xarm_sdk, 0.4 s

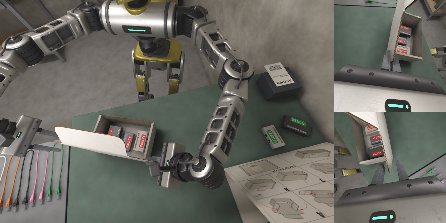R 587 -165 169, -4 54 -84, 100 1 -4, 33. L 584 153 147, -2 -74 -67, -100 -1 4, 2. Base. Camera 612 254 641, -38 -15 -91, -19 98 -8
right.set_servo_cartesian([586.6, -164.7, 168.8, -177.0, -32.8, 88.9])
right.set_gripper_position(251)
left.set_servo_cartesian([584.4, 152.9, 147.1, 176.7, -48.0, -87.2])
left.set_gripper_position(19)
base.move(0.0, 0.0, 0.0)

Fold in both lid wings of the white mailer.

right.set_servo_cartesian([586.6, -162.3, 166.3, -177.4, -33.3, 89.1])
right.set_gripper_position(197)
left.set_servo_cartesian([584.2, 152.9, 147.2, 176.6, -48.0, -87.1])
left.set_gripper_position(0)
